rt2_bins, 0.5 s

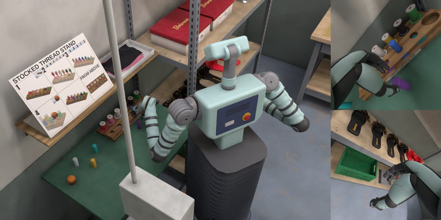R 223 -300 9, 0 0 -100, 100 1 0, 55, tips 13 5 105, 18 73 105, 3 73 106. L 400 330 91, 0 -1 -100, -87 -50 0, 39, tips 13 -13 105, 18 -65 105, 3 -66 105. Base. Camera -938 770 1544, 64 -30 -71, -44 -90 -2

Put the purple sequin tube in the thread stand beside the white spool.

0 128 128 128 128 128 128 79 128 128 128 128 128 128 128 128 128 127 129 108 128 128 128 130 128 128 128 128 128 128 128 128 128 128 128 128
